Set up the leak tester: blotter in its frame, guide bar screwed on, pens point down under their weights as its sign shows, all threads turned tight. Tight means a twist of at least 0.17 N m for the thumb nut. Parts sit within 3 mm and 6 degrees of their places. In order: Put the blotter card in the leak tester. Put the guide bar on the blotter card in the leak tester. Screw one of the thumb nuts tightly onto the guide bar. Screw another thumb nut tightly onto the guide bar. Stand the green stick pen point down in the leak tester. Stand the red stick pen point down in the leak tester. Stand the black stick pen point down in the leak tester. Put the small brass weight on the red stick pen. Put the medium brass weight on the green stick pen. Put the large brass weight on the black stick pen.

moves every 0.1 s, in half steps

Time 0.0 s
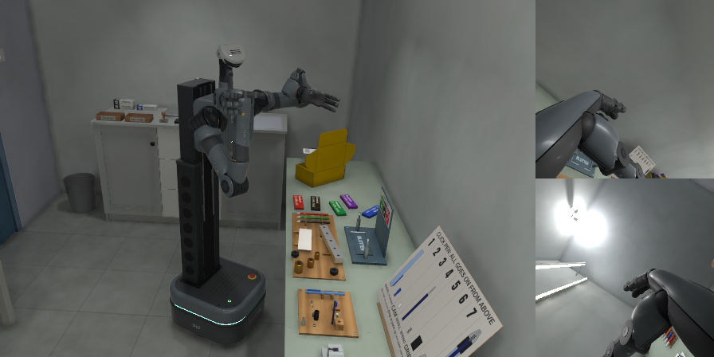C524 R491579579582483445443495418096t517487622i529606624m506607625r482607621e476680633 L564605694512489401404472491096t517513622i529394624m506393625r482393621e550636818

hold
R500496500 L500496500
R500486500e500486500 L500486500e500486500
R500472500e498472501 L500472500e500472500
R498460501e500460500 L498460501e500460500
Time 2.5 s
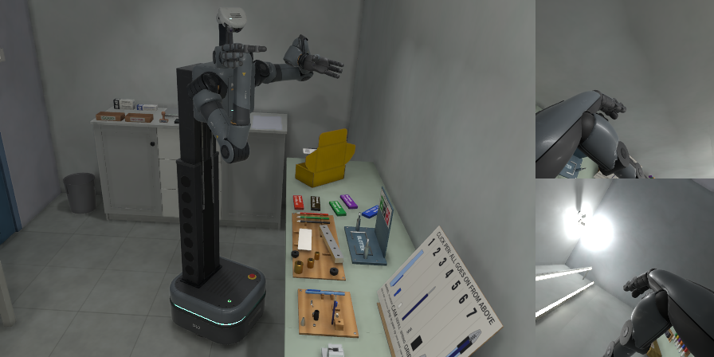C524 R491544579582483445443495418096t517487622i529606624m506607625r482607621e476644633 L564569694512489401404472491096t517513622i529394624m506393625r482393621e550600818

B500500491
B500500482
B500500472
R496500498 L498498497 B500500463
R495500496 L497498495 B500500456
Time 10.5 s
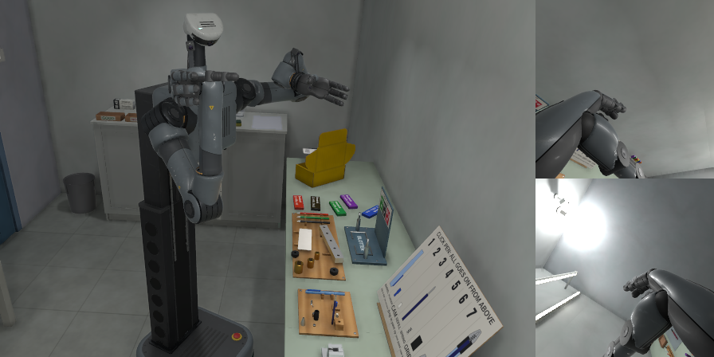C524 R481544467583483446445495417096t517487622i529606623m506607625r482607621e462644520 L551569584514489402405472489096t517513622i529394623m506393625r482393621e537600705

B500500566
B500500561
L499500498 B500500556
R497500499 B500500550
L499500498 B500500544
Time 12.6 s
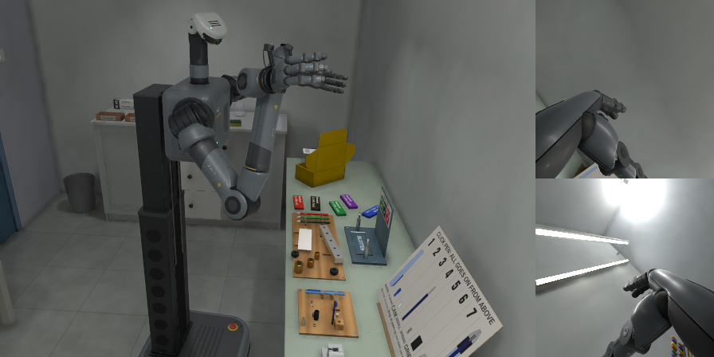C524 R538541499597491478476461411096t517487622i529606623m506607625r482607621e489645529 L557569621544489411413472460096t517513622i529394623m506393625r482393621e504600734

R628532601417492548500e419508436
R650582619406486557500e405502432
R655648627403476563500e394494432
R643720627402468571500e386482432
R609780612409460574500e387468436
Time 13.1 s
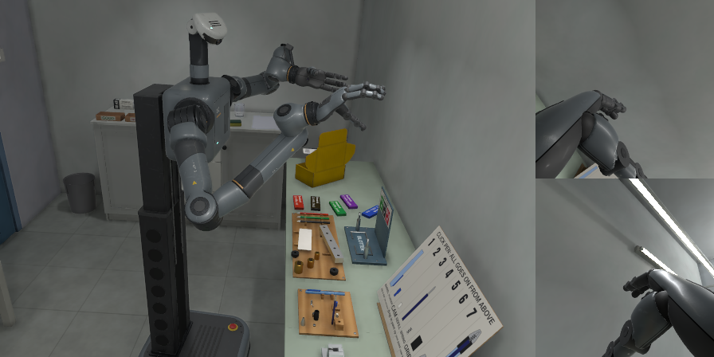C524 R576580531594532485528407476096t517487622i529606623m506607625r482607621e464644511 L558569622544489411413472460096t517513622i529394623m506393625r482393621e504600734

R558822591420454577500e392456445
R499840566430452575500e398446453
R445824541444452572500e412442461
R408786521459456565500e431440469
R396728507471462554500e448442475
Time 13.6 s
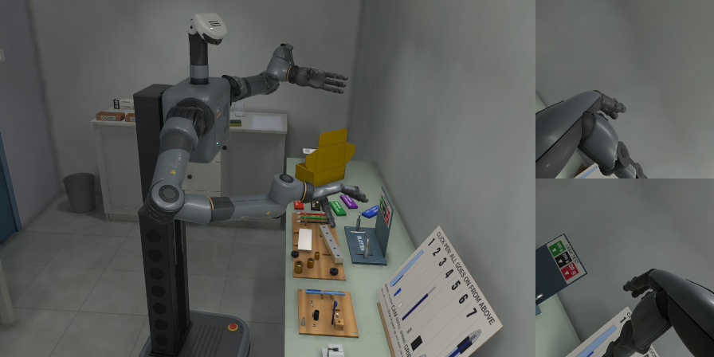C524 R566663543564576488573446542096t517487622i529606623m506607625r482607621e440632500 L557569621544489411413472460096t517513622i529394623m506393625r482393621e504600734

R403668501480472542500e464454482
R432600498490482527500e481466488
R468546500496492514500 L501500502
hold
hold
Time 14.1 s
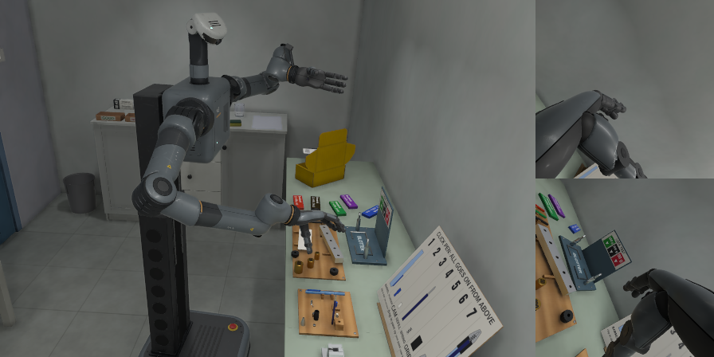C524 R554682542552585488575461553096t517487622i529606623m506607625r482607621e435626498 L558569622544489411413472460096t517513622i529394623m506393625r482393621e504600734

hold
hold
L499502498498502501500
L498514492493506508500
L497530479483512522500e505516497
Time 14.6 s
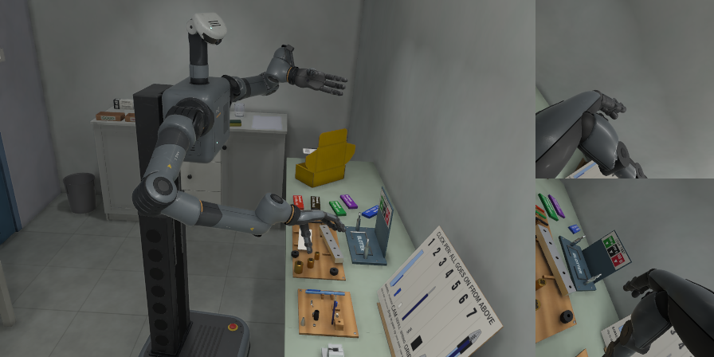C524 R554682542552585488575461553096t517487622i529606623m506607625r482607621e435626497 L557571620542487410413466464096t517513622i529394623m506393625r482393621e504601734

L493548467473520537500e504526495
R501500497 L488564456460528551500e501542495
L481570451448532565500e498552492
L475574450436532581500e493560492
L474570455425530594500e487568489
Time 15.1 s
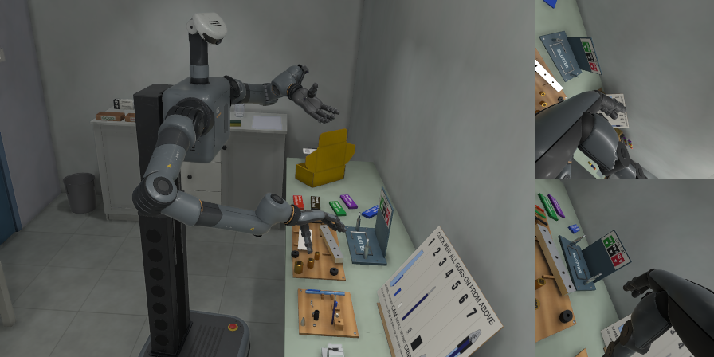C524 R554682542552585488575461553096t517487622i529606623m506607625r482607621e435625497 L553588608532464412446417514096t517513622i529394623m506393625r482393621e504613732

L477564460414526608500e480576489
L487558470405520620500e473582486
L502558483400512630500e462584483
L520566498397504636500e451586480
L535578512395494637500e443584478
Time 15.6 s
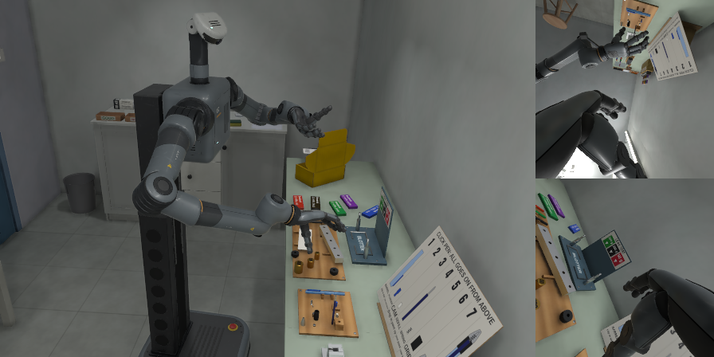C524 R554682542552585488575461553096t517487622i529606623m506607625r482607621e435625497 L556605605576458450536464586096t517513622i529394623m506393625r482393621e496635727

R499500503 L546600527397484636500e437580474
L548626535402476633500e429574474
L538648538408468628500e427566471
L523666540417462620500e426556472
L503674537426456608500e427546471
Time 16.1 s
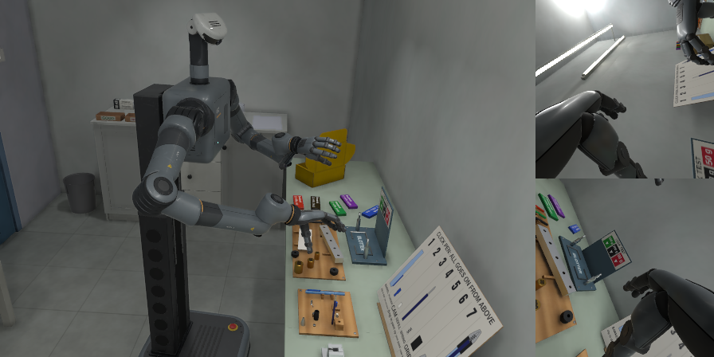C524 R554682542552585488575461553096t517487622i529606623m506607625r482607621e435626497 L566646616591538481487568572096t517513622i529394623m506393625r482393621e478654720

L484668532439456593500e435538471
R499500498 L468654525450458582500e441530474
L461630520462464566500e452522477
L461602516472470551500e462514483
L469572511483478535500e474510487
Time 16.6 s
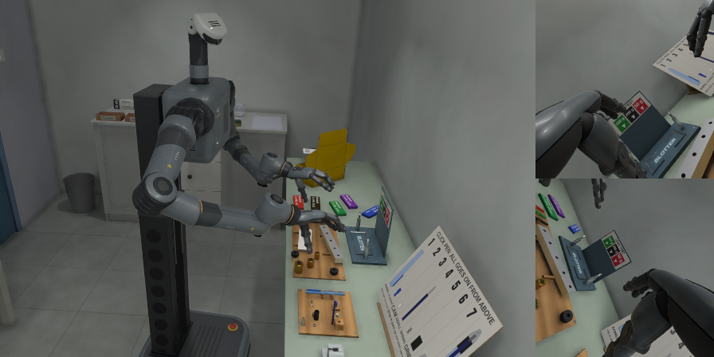C524 R554682542552585488575461553096t517487622i529606623m506607625r482607621e435626497 L556683622559579483426561528096t517513622i529394623m506393625r482393621e463661713

L480538505492488518500e486506492
L494514501498496508500e495502496
L500502500e501500497
L500498500500500500500e502500499
hold
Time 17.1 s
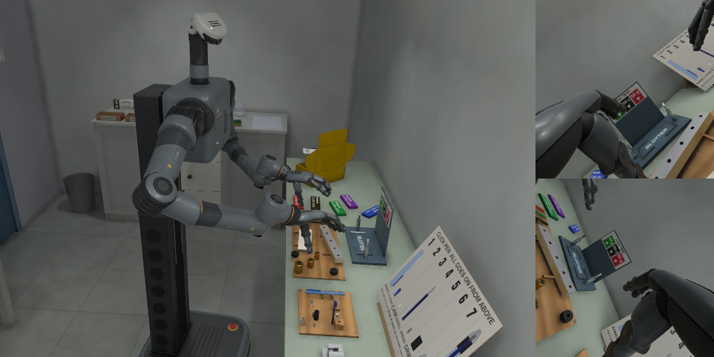C524 R554682542552585488575461553096t517487622i529606623m506607625r482607621e435626497 L554686622555582483422557524096t517513622i529394623m506393625r482393621e461661712

hold
Lm500508500r500502501
Lm500530495r502525501
R501500502 Li500501500m500553475r505555485
Lm500553454r505560459
Lm500532457r502539449
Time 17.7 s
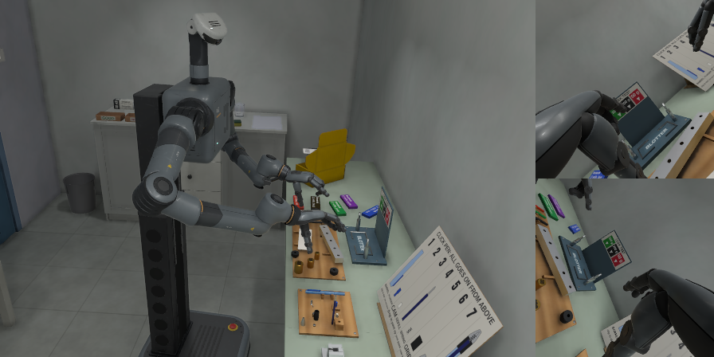C524 R554682542552585488575461553096t517487622i529606623m506607625r482607621e435626497 L554686622555582483422557524076t517513622i529395624m506445601r486446607e461661712

Lr501515463
Lr500503485
Lr500501494
L500502500t500497501i499508502m500500499r500500496
L498508497500496504500t500492502i499514502
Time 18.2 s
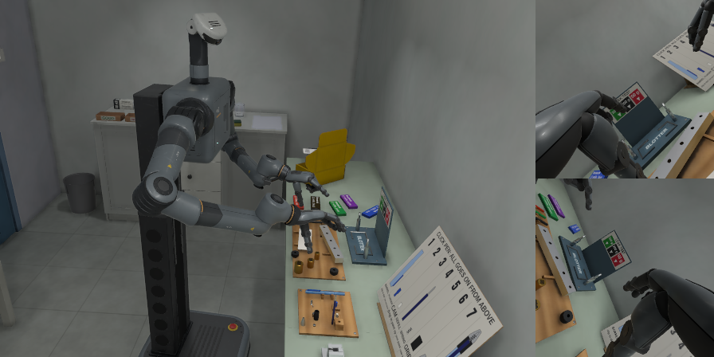C524 R554682542552585488575461553096t517487622i529606623m506607625r482607621e435626497 L554686622555582483422557524070t517513622i529396624m506456576r487460568e461661712

L498516492502494511500t500489502i499516499
L495524487504492514500t500490501i499511495
R499500498 L493530483505492516500t500490498i499510489
L494532482503490517500t500490493i500504493
L495532484502490520500t500489488i500504493
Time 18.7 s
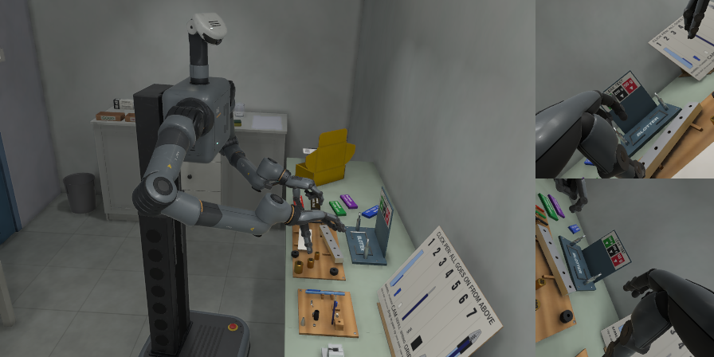C524 R554682542552585488575461553096t517487622i529606623m506607625r482607621e435626497 L553693619545589488413546519043t517496622i527418616m506456575r487460567e462665705

L494532485504490519500t500490495i500503500r500500499
L494532485504488519500t500486500i499514496m500500497r500500497
L493534483504488519500t500499497i500501498m500501500r500499500e509512464
L493534483502490520500t500495498i500504499m500500499r500499500
L494534485502490520500t501488495i499508498m500500498r500499498
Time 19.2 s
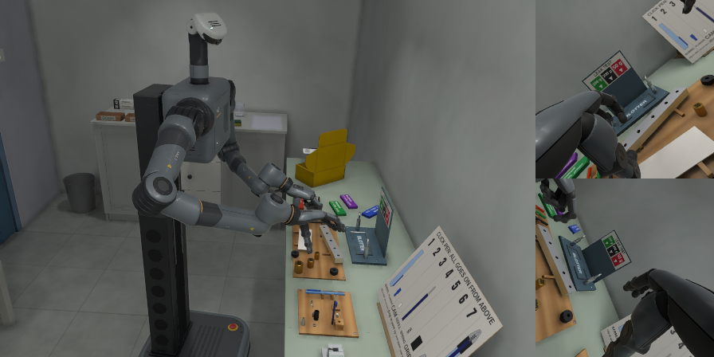C524 R554682542552585488575461553096t517487622i529606623m506607625r482607621e435625497 L550703615529595494405530511028t517484614i527424613m506456574r487459566e464669696

L495532484504490519500t500503499i500497500m500500501r500500501
L495532484504490519500t500499499i500502498m500500499r500500499
L494534485504490519500t500507495i501494497m500500502r500501502
L494534485503488517500t500506498i501494500
L495530487503490517500
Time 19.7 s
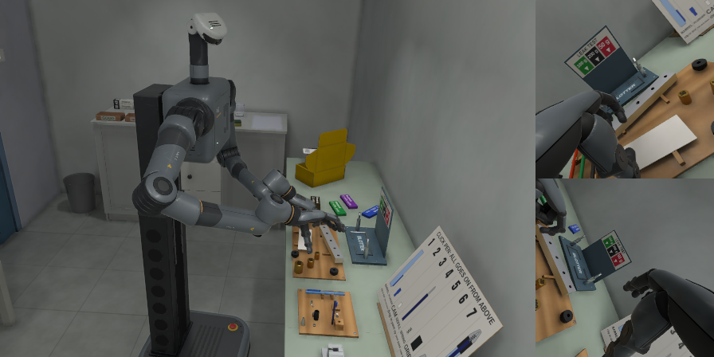C524 R554682542552585488575461553096t517487622i529606623m506607625r482607621e435626497 L548712611513599499401513501027t518483610i527424610m506456574r487460566e465671686

L496526489502492515500e517502478
L497518490502494511500e521498488
L498510497t500501500e513498495
hold
L498500501500500500500
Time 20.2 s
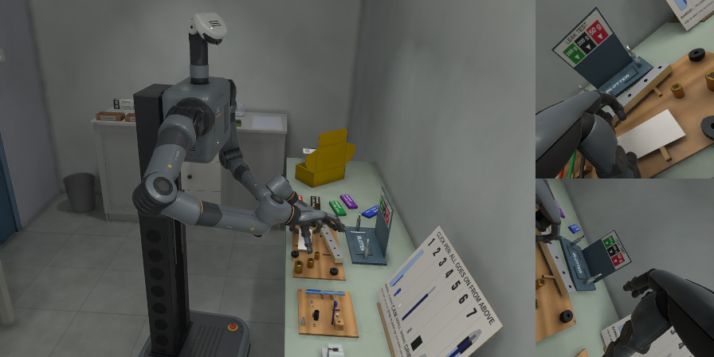C524 R554682542552585488575461553096t517487622i529606623m506607625r482607621e435626497 L547716609505600501400505497033t517488611i527420612m506456575r487460567e468671682

hold
L500500500
Rr500498500
Rr502475501
Rr505445485
Rr505440460
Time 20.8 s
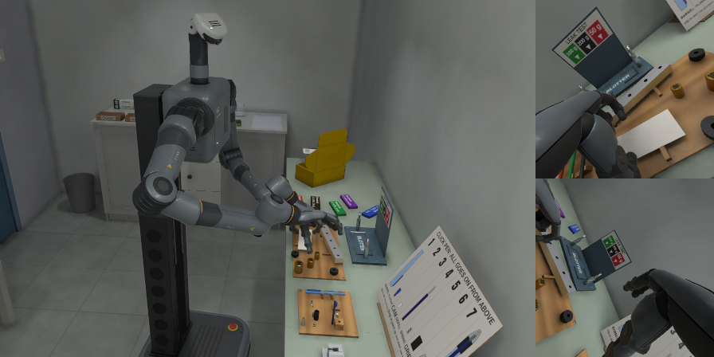C524 R554682542552585488575461553096t517487622i529606623m506607625r484580621e435626497 L547716609505600501400505497033t517488611i527420612m506456575r487460567e468671682

Rr502460446
Rr501485464
hold
Rr500500495
Rt500503501i500497501m500497500r500501496 L500504500
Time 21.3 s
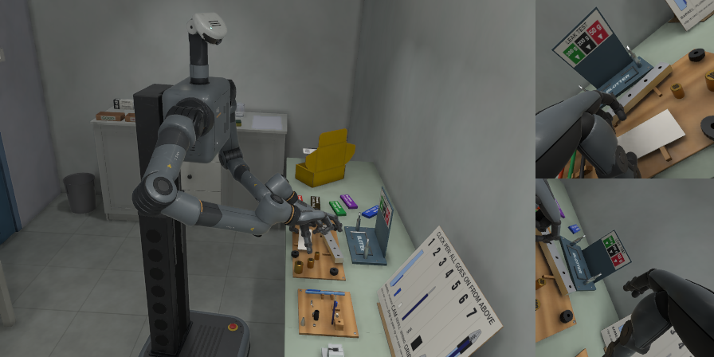C524 R554682542552585488575461553096t517487622i529606623m506607625r487539570e435626497 L547716609505600501400505497033t517488611i527420612m506456575r487460567e468671682

R500498500t500508502i499492501m500491500 L500524500
Rt500503501i500496501m500499500 L500540500499500503500
Rt500506502i500498501m500498501r500500498 L500538500e509498504
Rt500503500i500498500m500497500r500500499 L500524500e514498508
Rt500506500i500495500m500496500 L501512502e509498508
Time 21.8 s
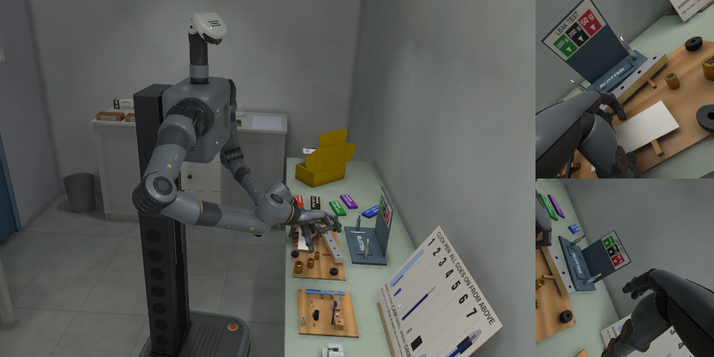C524 R554682542552585488575461553090t517494624i528600625m506602625r487540566e435625497 L547724609504600500400504497033t517488611i527420612m506456575r487460567e470671683

Rm500496500r500500501
Rt500501500m500501500
Rt500504501i500499500m500497500r500500499 Lt500500499i500500499
Rt500501500m500498500r500499500 Lt500495497i500505497
Rt500502500m500500499r500499500 Lt500495497
Rt500505500i500497500m500499500r500500499 Li500505498
